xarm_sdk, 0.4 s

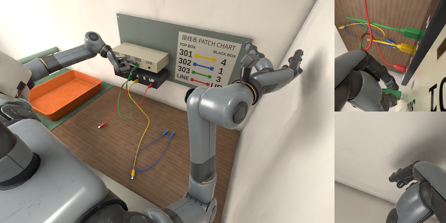R 559 -267 584, 89 37 26, 41 -91 -11, 96, tips 17 -13 122, 29 106 123, 6 107 125, -18 107 121. L 621 299 336, 72 -69 -7, 46 40 80, 0, tips 13 -37 123, 24 -56 125, 6 -45 63, -14 -43 56. Base. Camera 81 -277 733, 62 40 -68, 58 -81 5
right.set_servo_cartesian([558.9, -266.7, 583.6, -23.4, -73.3, -133.4])
right.set_gripper_position(850)
right.move_thumb(16.9, -12.7, 121.9)
right.move_index(29.1, 106.0, 123.5)
right.move_middle(5.6, 107.0, 124.6)
right.move_ring(-18.0, 106.8, 121.1)
left.set_servo_cartesian([620.9, 299.0, 336.0, 95.2, 36.8, 49.6])
left.set_gripper_position(0)
left.move_thumb(12.9, -37.3, 122.6)
left.move_index(24.3, -56.3, 125.5)
left.move_middle(5.6, -44.8, 63.4)
left.move_ring(-13.5, -42.7, 56.2)
base.move(0.0, 0.0, 0.0)

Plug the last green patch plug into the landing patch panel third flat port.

right.set_servo_cartesian([558.6, -265.7, 583.8, -23.5, -73.4, -133.3])
right.move_thumb(16.8, -12.7, 121.9)
left.set_servo_cartesian([636.4, 298.4, 332.8, 95.2, 36.9, 50.0])
left.set_gripper_position(3)
left.move_thumb(28.7, -68.5, 107.1)
left.move_index(21.3, -19.2, 102.4)
left.move_middle(5.6, -44.8, 62.8)
left.move_ring(-13.5, -42.7, 56.1)
